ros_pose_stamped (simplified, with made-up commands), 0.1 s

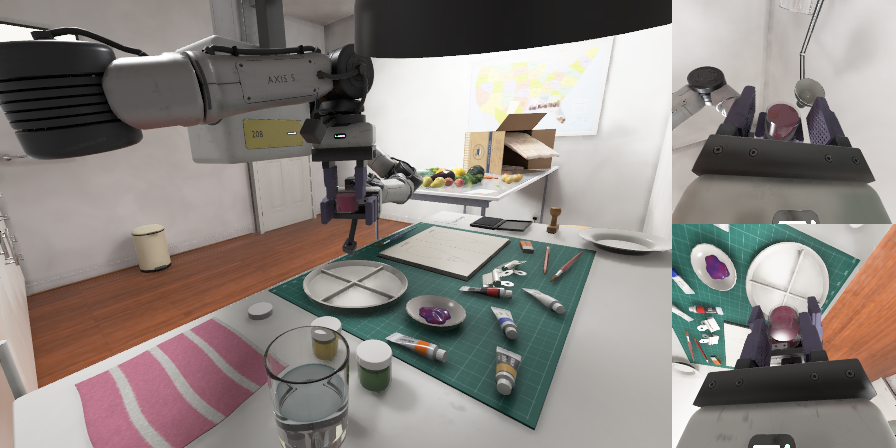R 429 -179 959, 0 0 -100, -93 -37 0, 36. L 429 -179 923, 37 -93 0, 93 37 0, 65. Base. Camera 712 -590 1042, -58 77 -27, 81 59 -5
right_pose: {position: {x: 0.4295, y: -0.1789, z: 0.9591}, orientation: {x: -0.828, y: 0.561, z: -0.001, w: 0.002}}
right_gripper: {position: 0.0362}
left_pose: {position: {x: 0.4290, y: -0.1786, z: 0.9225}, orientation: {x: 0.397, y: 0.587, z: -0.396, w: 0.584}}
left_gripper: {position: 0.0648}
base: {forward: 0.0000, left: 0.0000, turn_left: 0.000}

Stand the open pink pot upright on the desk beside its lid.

right_pose: {position: {x: 0.4331, y: -0.1932, z: 0.9576}, orientation: {x: -0.827, y: 0.563, z: -0.001, w: 0.002}}
right_gripper: {position: 0.0007}
left_pose: {position: {x: 0.4191, y: -0.1525, z: 0.9251}, orientation: {x: 0.397, y: 0.587, z: -0.396, w: 0.584}}
base: {forward: -0.0002, left: 0.0000, turn_left: 0.000}
